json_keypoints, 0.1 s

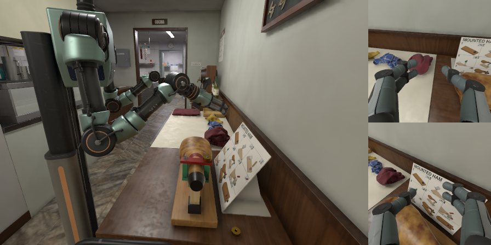R 547 -218 391, 84 18 -51, 25 -96 7, 52, tips 0 -36 145, 12 34 147, -12 34 147. L 545 222 389, 84 -19 -51, -26 -96 -6, 48, tips 0 33 145, 12 -32 147, -12 -32 147. Base. Camera 184 -862 556, 29 91 -30, 95 -30 1
{"right": {"points": [446.0, -240.5, 452.4, 537.7, -183.5, 388.9, 556.1, -253.3, 393.9], "thumb": [0.0, -35.8, 145.2], "index": [11.5, 33.7, 146.5], "middle": [-11.5, 33.7, 146.5]}, "left": {"points": [444.7, 244.4, 451.0, 536.5, 188.8, 387.3, 554.0, 254.8, 391.6], "thumb": [0.0, 33.3, 145.5], "index": [11.5, -32.2, 146.9], "middle": [-11.5, -32.0, 146.7]}, "base": [0.0, 0.0, 0.000]}

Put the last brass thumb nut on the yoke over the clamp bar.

{"right": {"points": [451.9, -243.9, 449.5, 543.3, -186.5, 385.7, 561.7, -256.6, 390.5], "thumb": [0.0, -36.1, 145.2], "index": [11.5, 33.5, 146.6], "middle": [-11.5, 33.5, 146.6]}, "left": {"points": [450.6, 240.9, 449.4, 542.1, 185.4, 385.2, 559.6, 251.5, 389.6], "thumb": [0.0, 33.5, 145.4], "index": [11.5, -32.3, 146.1], "middle": [-11.5, -32.3, 146.6]}, "base": [21.4, -8.4, 0.000]}
